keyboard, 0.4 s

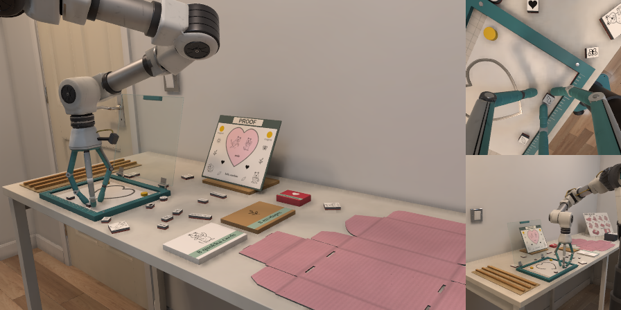R -393 371 1085, 1 100 0, -66 1 -75, 28, tips 0 -19 199, 19 11 199, -17 10 199. Base. Camera 394, -1 23 97, 100 4 0

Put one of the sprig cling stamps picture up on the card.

> d40 r32 s21 q12 x2
